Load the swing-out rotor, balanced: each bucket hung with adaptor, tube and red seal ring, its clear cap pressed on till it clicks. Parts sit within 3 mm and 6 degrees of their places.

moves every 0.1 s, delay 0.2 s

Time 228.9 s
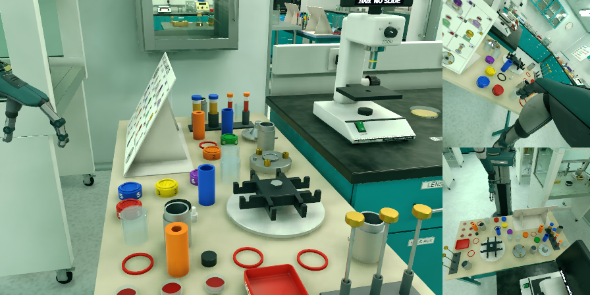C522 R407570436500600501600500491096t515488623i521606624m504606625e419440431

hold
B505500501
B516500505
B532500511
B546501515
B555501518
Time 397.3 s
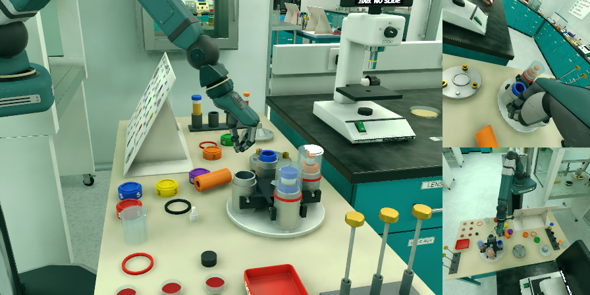C522 R511590474489597522586520453000t514543623i521551626m504550625e426473489

R498528525507510504500
R499521515504506502500
R500518507502503501500
R500519503
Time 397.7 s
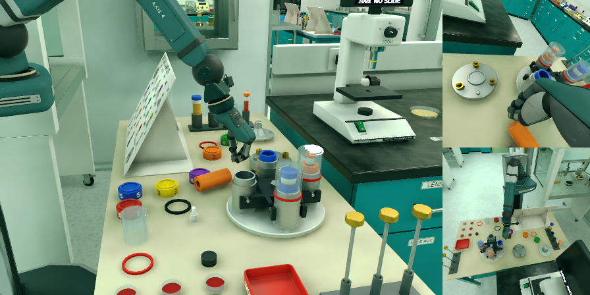C522 R510602486487593535576531443000t514543623i522551626m504550625e433480492

R500518501
R500515500
R499511500
R500507499
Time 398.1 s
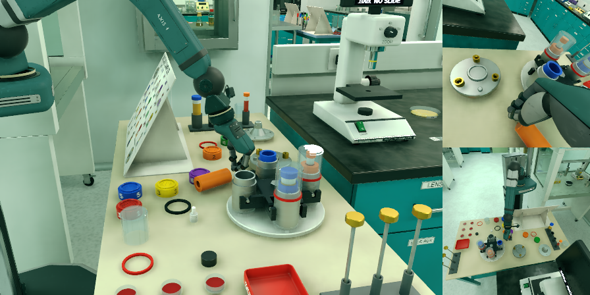C522 R510610488487593536575533442000t514543623i522551626m504550625e436485493

R498504498
R496502497
R494501496500501500500
R493500495
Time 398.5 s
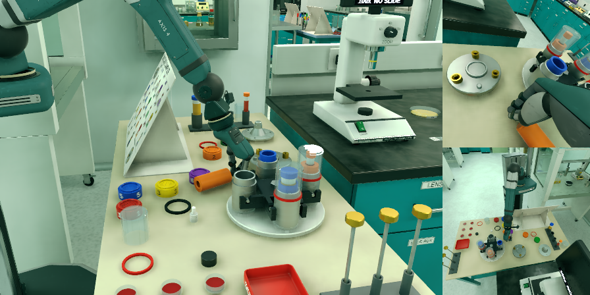C522 R510613487487593536575532442000t514543623i522551626m504550625e437487492

R493500495500501500500
R492500494500502500500
R491500494
R491499494500501500500
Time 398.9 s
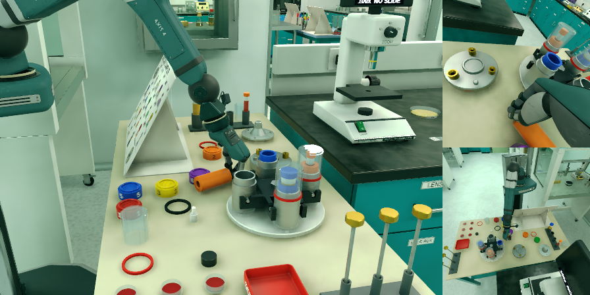C522 R507613485488593536574532441000t514543623i522551626m504550625e436486491

R492499494500501500500
R492500494500502500500
R493500495
R493500495500501500500
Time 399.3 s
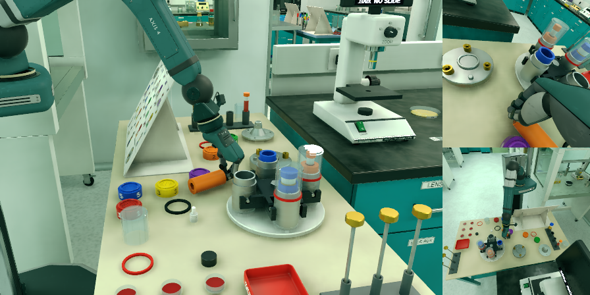C522 R503613483489593536573532440000t514543623i522551626m504550625e435484490

R495500496
R497499497500501500500
R500497500
R502493502500500500500
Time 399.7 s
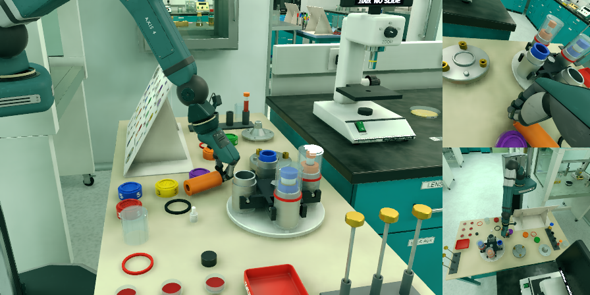C522 R501613481490593536572532439000t514543623i522551626m504550625e434483489

R504486503500499500500
R504480503
R503475502500499500500
R501473501t502509497i499492497
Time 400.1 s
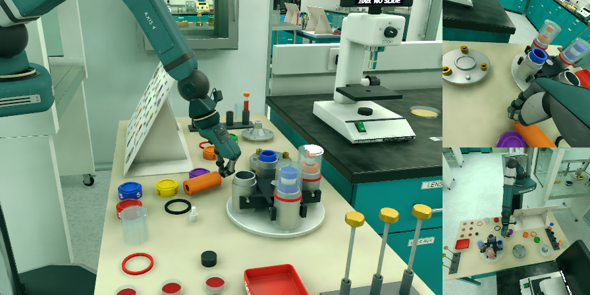C522 R502609482489593536572532439000t514543623i522551626m504550625e433481489

R496479497500502499500t501499500i500502500m500506501
R490488492500505497500t501481502i501521502m499519502
R481491486501508494500t501469501i501528500m500531501
R474490482501511492500t500470501i499524500m500523500
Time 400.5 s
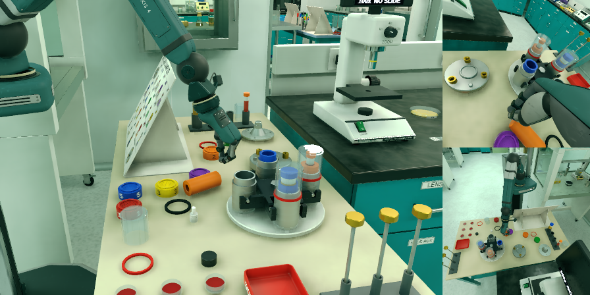C522 R501599481491593536572531438000t515542624i522552626m504552625e428475490

R470490479501513491500t500482499i499517498m500515499
R470493478501514491500m500507499
R472499479501513492500
R475505482501511493500
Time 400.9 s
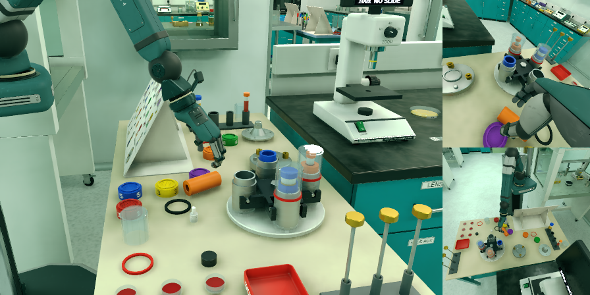C522 R491595474508592537564524427053t515512625i521580626m504580626e421468488

R484510488500507495500t500499500m500501500
R492511493
R497508497500501500500
hold
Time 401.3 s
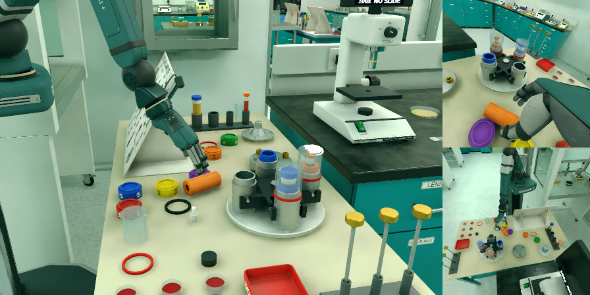C522 R484598468522591536555519419058t515511624i521583625m504583625e418466484

hold
hold
R501506499499499500500
R502512499498498500500
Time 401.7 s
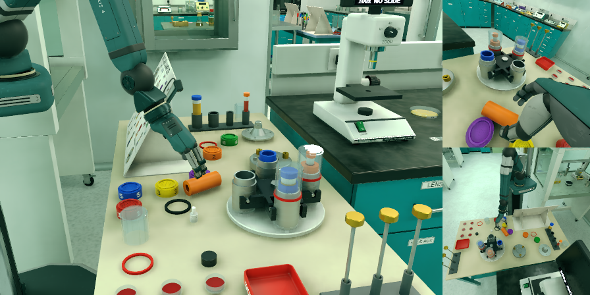C522 R483599467522591536555519419058t515510624i521583625m504583625e419467483

R502518499498498500500
R502520500
R500520500
R500518500
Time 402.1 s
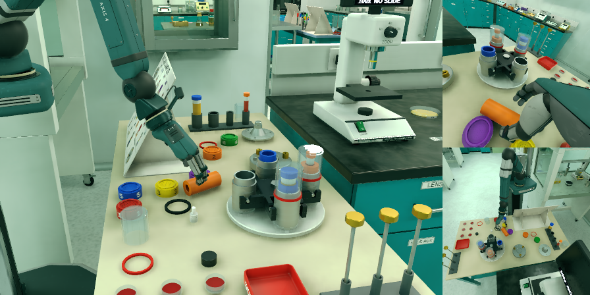C522 R484604467521591535557518420058t515510624i521583625m504583625e422470482

R500514500
R500510500
R500507500
R500504500
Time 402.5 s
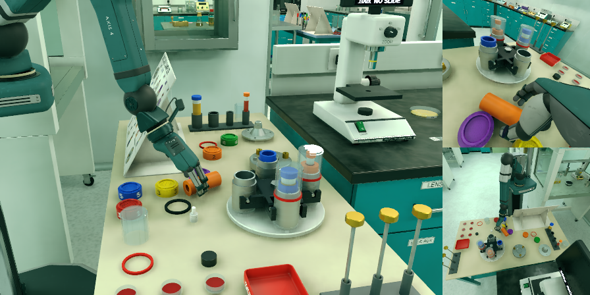C522 R484611467521591535557518420058t515510624i521583625m504583625e426476481

hold
hold
Rt500506500i500495500m500495500
hold
Ri500495500m500495500
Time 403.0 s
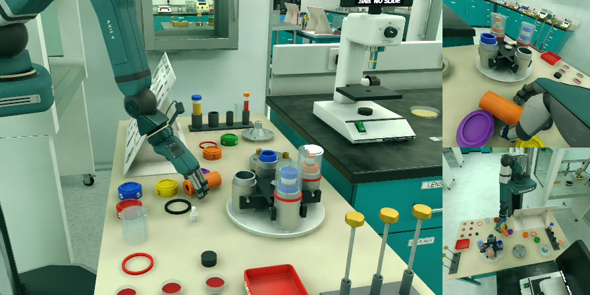C522 R484613467521591535557518420058t515510624i521583625m504583625e427477480

Rt500504500i500495500m500495500
Rt500504500i500495500m500495500
Ri500495500m500495500
Rt500504500i500495500m500495500
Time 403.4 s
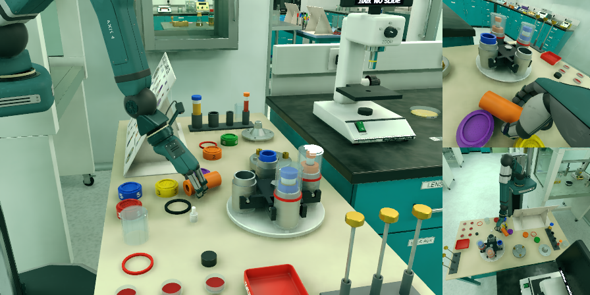C522 R484613467521591535557518420045t515517624i521577625m504576625e427477480

Rt500504500i500495500m500495500
Rt500504500i500495500m500498500
Rt500499500i500498500m500501500
Rt500507499i500497499m500497499
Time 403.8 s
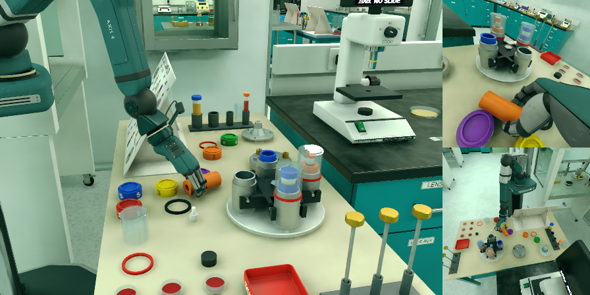C522 R484613467521591535557518420037t515519625i521571625m504571626e427477480

Rt501515497i499492498m500494498
Rt501521495i499488497m500493498
hold
Rt501520495i500487497m500492498
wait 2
R500498500i499488497
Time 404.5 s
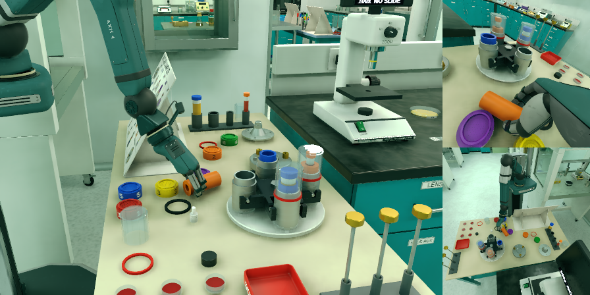C522 R484613467521591535557518420034t515521624i521570625m504571625e427477480

R500495500
R500490500
R500485500
R500479500
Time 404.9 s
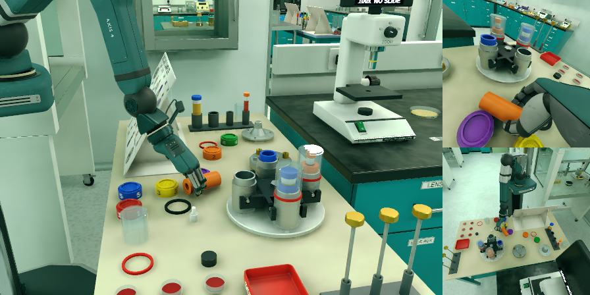C522 R484611467521591535557518420034t515521624i521569625m504571625e427477480

R500476500
R499477500
R500479500499499500500
R501476498498497500500
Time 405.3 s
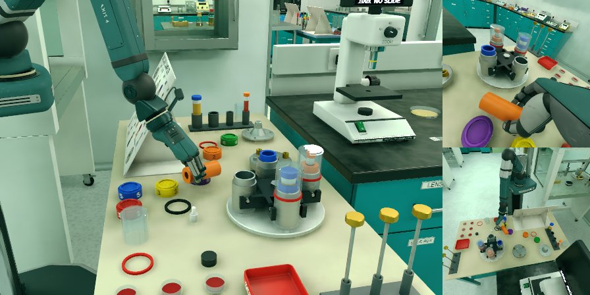C522 R484603467521591535557518420034t515521624i521569625m504571625e422471482

R503471495496495499500
R505470490492492499500
R506474487489488499500
R507479485487487499500
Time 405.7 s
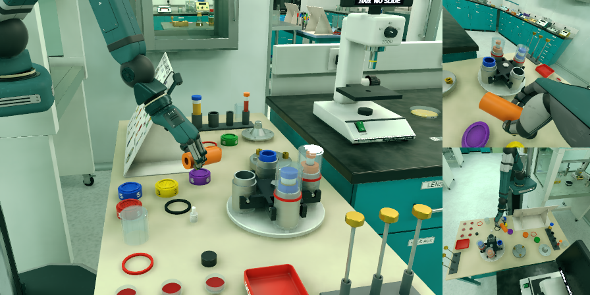C522 R485591464520593530563512423034t515521624i521569625m504571625e414463485

R507483484486486499500
R507487484486487499500
R507491484486487499500
R507493484485487499500
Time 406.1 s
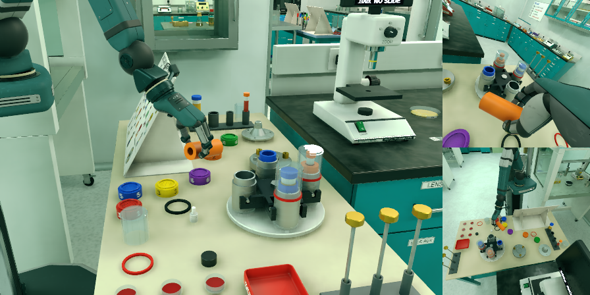C522 R487584458517597517575499434034t515521624i521569625m504571625e411460485

R506493484485487500500
R506493485485488500500
R506493485485488500500
R506494485484488500500
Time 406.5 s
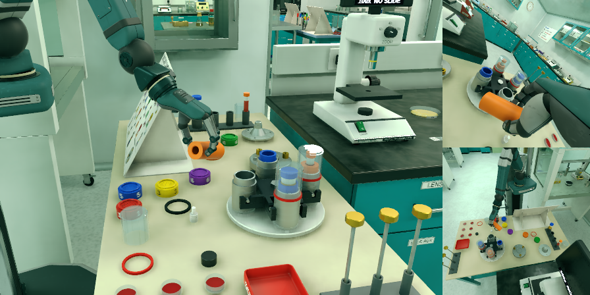C522 R490581451515599499586486451034t515521624i521569625m504571625e410460483

R506494485484489501500
R506494485484489501500
R506494485484489501500
R505494485484490501500
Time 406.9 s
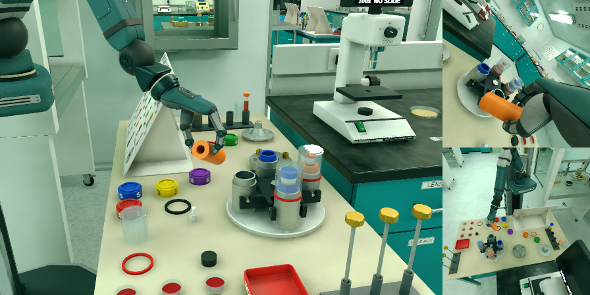C522 R492578444516597480593478470034t515521624i521569625m504571625e411461482

R505494484483490501500
R505494484483490502500
R506494485483491502500
R506495485483491502500
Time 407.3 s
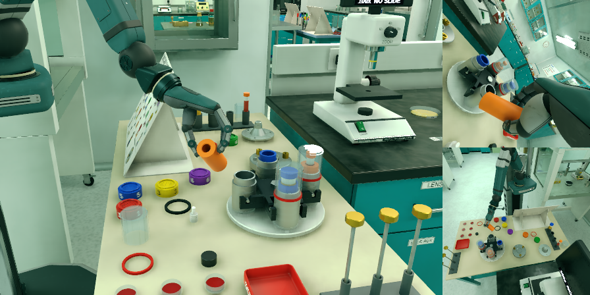C522 R495576436519590460596475490034t515521624i521569625m504571625e411462481

R505496485483491502500
R505500485482492502500
R505506485482492502500
R505516484482493503500
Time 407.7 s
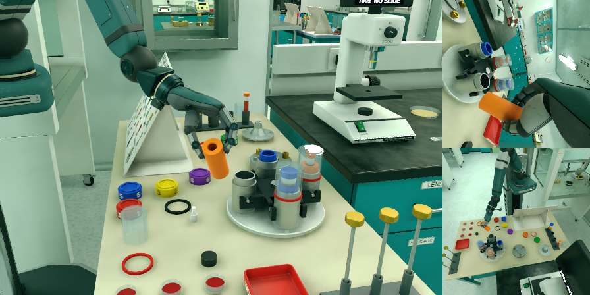C522 R497573429523578442597478508034t515521624i521569625m504571625e413464479

R505525484482493503500
R506530484482493503500
R505531485482494503500
R505531485482494503500
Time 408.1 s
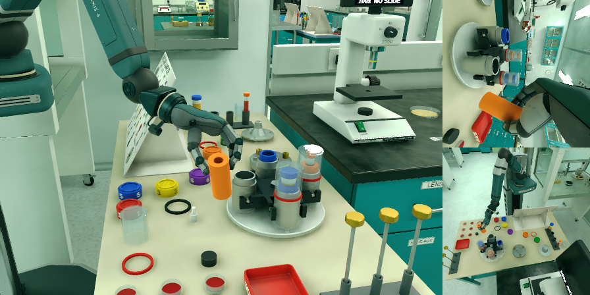C522 R500581422527562426596486523034t515521624i521569625m504571625e418471474

R505529486483495503500
R504523489486496503500
R502515493491498502500
R500507497495499501500
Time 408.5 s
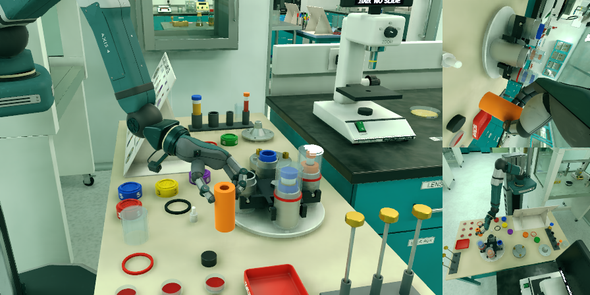C522 R502592416531544415594498533034t515521624i521569625m504571625e427485468

R500502499
hold
hold
R501501500502500501500
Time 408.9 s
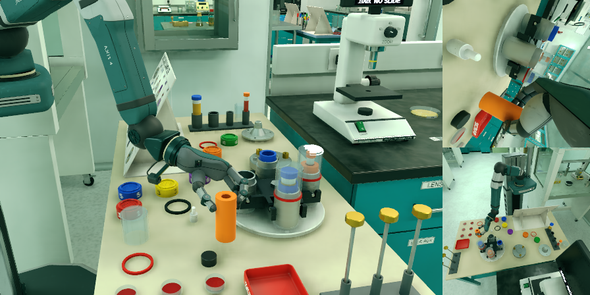C522 R502595414531538413594501535034t515521624i521569625m504571625e429490466

R502504499503501501500
R502507499503501501500
R501510500503501501500
R501510500
R500509500
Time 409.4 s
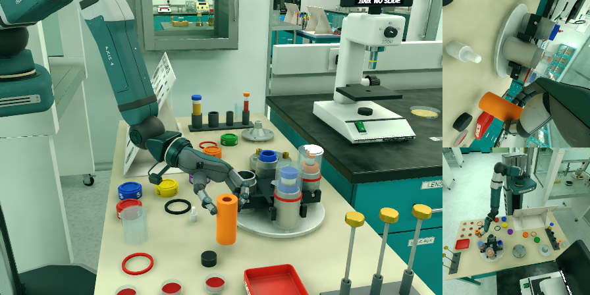C522 R503597414530542414594502534034t515521624i521569625m504571625e429491466

R500507500
R500504500
R500503501
Rt500515497i500491498m501494498
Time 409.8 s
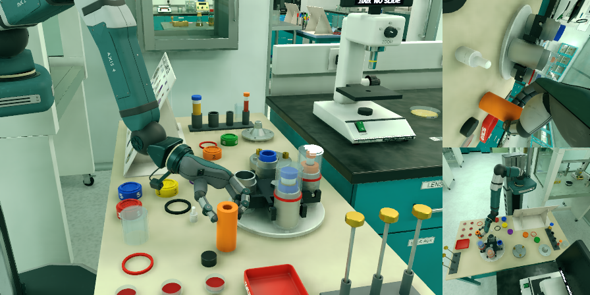C522 R503601414530543415594502534034t515521624i521569625m504571625e430493466

Rt500505499i500497499m500498499
R500501500t500499500i500501500m500501500
Rt500497500i500503500m500503500
Rt500496500i500505500m500505500
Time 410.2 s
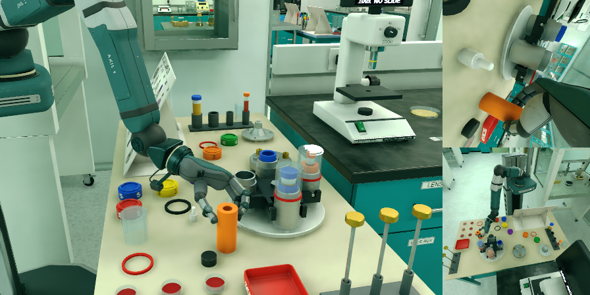C522 R503601414530543415594501534034t515521624i521570625m504571625e430494465

Rt501490500i500512500m500511500
Rt501492500i500510500m500509500
Rt500496500i500506500
hold
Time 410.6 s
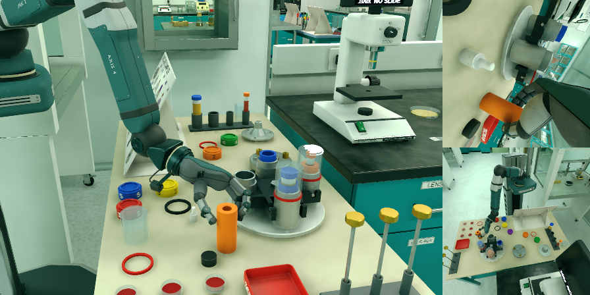C522 R503602414530543415594501534045t515516624i521576625m504576625e430494465

Rt500501500
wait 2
R500499500
R500496500
R500492500
R500486500
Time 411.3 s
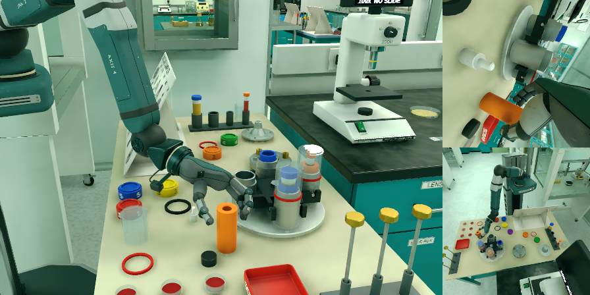C522 R503602414530543415594501534055t515512624i521582625m504582625e430494465

R500482500501500500500
R500480500504501500500
R500479499508503500500
R500484499512505500500
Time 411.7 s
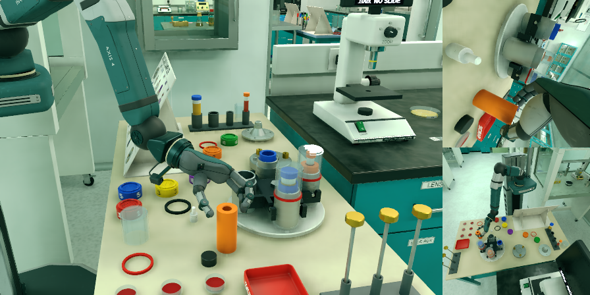C522 R503597414530543415594501534055t515512624i521582625m504582625e429490466

R500491499515507500500
R501496498517508500500
R501497498517508500500
R501497499516508500500
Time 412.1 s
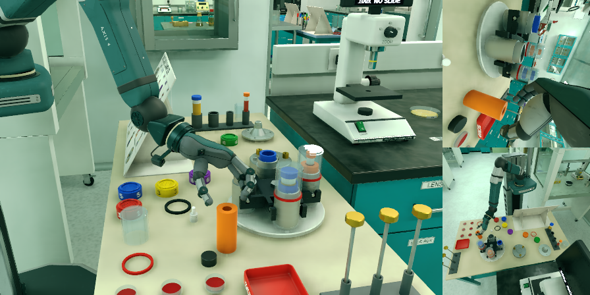C522 R503591414525556421596496527055t515512624i521582625m504582625e425483468

R501496499516509500500
R501496498516510500500
R501497498516510500500
R501497498515510501500
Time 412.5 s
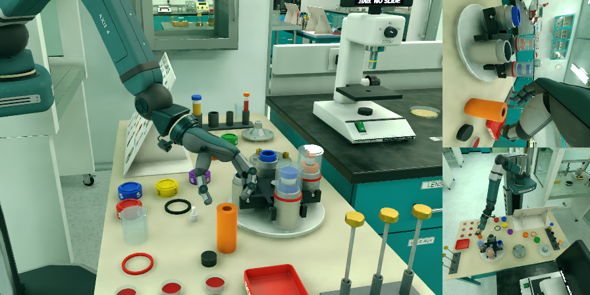C522 R503590414516573434599491514055t515512624i521582625m504582625e423480468

R501497498515510501500
R501497498515511500500
R501498498514511500500
R501498498514511501500
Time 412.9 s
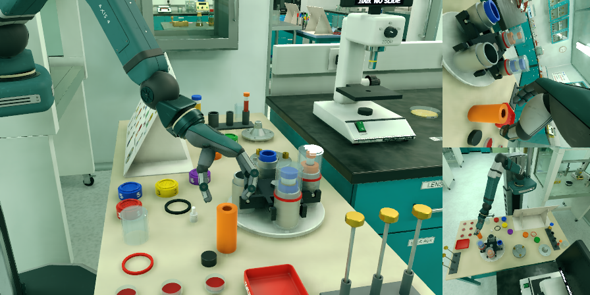C522 R503589413506587450600491497055t515512624i521582625m504582625e422478468

R501497498514512501500
R500497498514512501500
R500498499512512501500
R500499499509509501500
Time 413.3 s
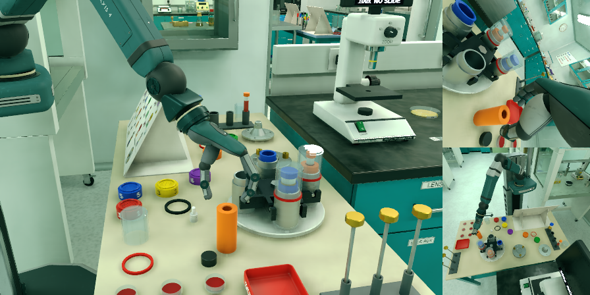C522 R503589413499595469598494479055t515512624i521582625m504582625e421479467

R500499499506506501500
R500499499503503501500
hold
R500500500
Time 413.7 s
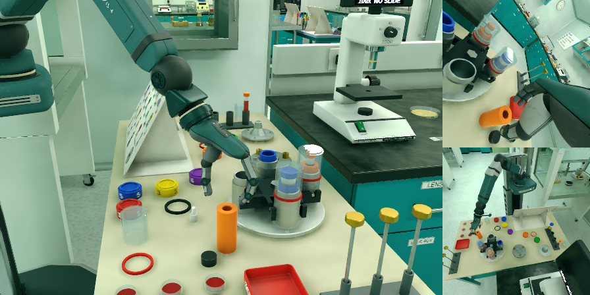C522 R503588413494598483594499465055t515512624i521582625m504582625e421479466

hold
R500501500
R501505499
R502510498
R502513498
